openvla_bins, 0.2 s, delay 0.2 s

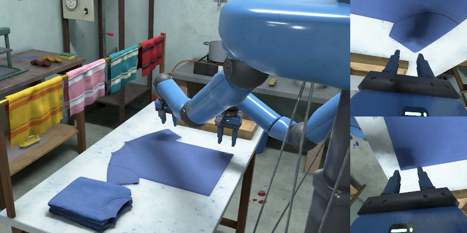R 208 100 1563, -1 89 46, -92 -19 34, 46. L -23 21 1714, 11 71 70, -92 -19 34, 46. Base. Camera 759, 5 -92 -39

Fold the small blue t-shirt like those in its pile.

128 138 133 124 127 130 125 128 138 134 128 128 128 125 128 128 128
